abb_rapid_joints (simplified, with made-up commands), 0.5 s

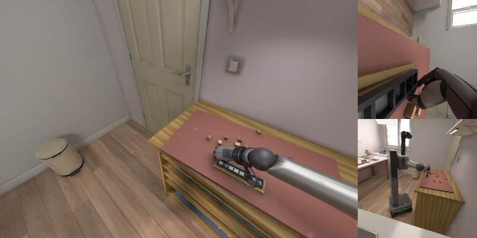R joints 143 82 29 129 -100 -29 -39, 463 -185 883, 57 -14 -81, 24 97 0, 5, tips 13 26 104, 13 51 105, 5 36 57, -8 34 51. Torso joints 690. Base. Head 0 40. Camera 135 -2 1372, 77 0 -64, 0 -100 0
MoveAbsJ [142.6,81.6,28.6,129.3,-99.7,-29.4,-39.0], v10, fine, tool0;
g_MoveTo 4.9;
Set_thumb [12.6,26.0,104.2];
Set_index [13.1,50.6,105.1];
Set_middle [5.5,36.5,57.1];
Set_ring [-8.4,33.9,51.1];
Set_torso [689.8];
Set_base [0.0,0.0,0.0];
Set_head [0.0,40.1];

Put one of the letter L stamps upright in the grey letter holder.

MoveAbsJ [146.5,82.4,30.7,129.3,-93.2,-34.5,-42.0], v50, fine, tool0;
g_MoveTo 0.0;
Set_thumb [13.7,31.0,103.2];
Set_index [14.1,45.6,104.1];
Set_middle [5.5,37.5,54.7];
Set_ring [-8.4,34.9,49.1];
Set_head [0.1,40.1];
